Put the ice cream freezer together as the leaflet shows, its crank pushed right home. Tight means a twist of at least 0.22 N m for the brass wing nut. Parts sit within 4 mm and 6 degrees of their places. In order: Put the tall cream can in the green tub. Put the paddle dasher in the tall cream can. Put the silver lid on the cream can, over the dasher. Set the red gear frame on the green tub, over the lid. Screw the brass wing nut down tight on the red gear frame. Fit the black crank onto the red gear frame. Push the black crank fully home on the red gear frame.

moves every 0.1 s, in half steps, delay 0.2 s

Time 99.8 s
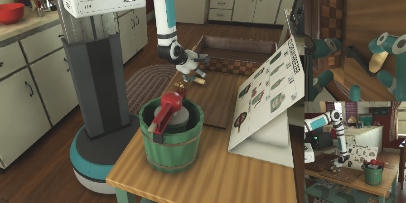C535 R548621485553564555422562503069t500457646i540487646m525534646r475534646l460487646e496482464

R498524500465500535500
R500526502467500533500
R499526504470500530500r500501500
R501526504473500526500
R501522504478500522500t500497500i503499500m502503500r498503500l496499500
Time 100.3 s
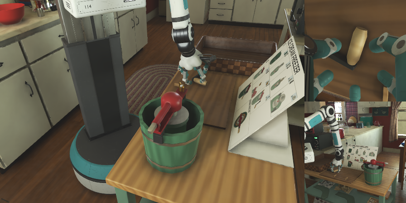C535 R546628484528591530406533488072t500456647i542487646m526535646r474535647l459487646e501474479

R501516504482500516500t500494500i507498500m504506500r496506500l493498500
R500510502487502509500t500491500i509497500m506508500r494508500l490497500
Rt500492500i508497500m505507500r495507500l492497500
Rl494498500
Rl497499500
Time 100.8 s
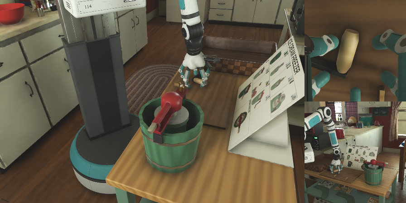C535 R547634484514598514403516484086t500449647i548485647m530541646r470541647l452485647e507476488

R498488501500498500500m501501500
R498470501500496500500
R497464503498482500500t500504500i497501500m498497500r502497500l504501500
R497468505494460499500t500507500i493502500m496494500r504494500l507502500
R500476508492444500500t500510500i490503500m494491500r506492500l510503500
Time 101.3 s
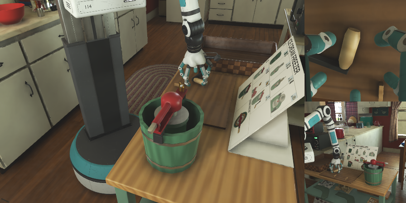C535 R547630484513598514403516481093t500445647i552483646m532544646r468544647l448483646e506473489

R501480513491438502500t500511500i489504500m493490500r507491500l511503500
R500488516491438502500t500512500i489504500m493490500r507490500l511504500
R502492519489438502500t500512500i489504500m493490500r507490500l511504500
R502496519489438504500t500511500i489504500m493491500r507490500l511504500
R502500519490438506500t500503500i494502500m497496500r504495500l506502500
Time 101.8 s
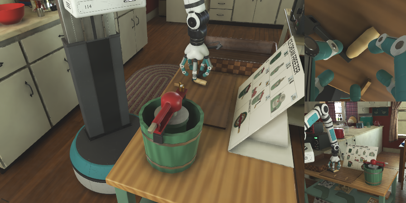C535 R547625487505599511427512432064t500461647i538488647m524532647r476533647l462487647e505469493

R502504519490438506500t500505498i494502498m497495498r504495498l506502498
R502504519490438506500t500502500i499500500m499499500r501499500l501500500
R499504520490438508500t500505500i496501500m497497500r503497500l504501500
R499504520488440507500m498498501
R502502519490448506500t500501500i498500500m499499500r501498500l502501500
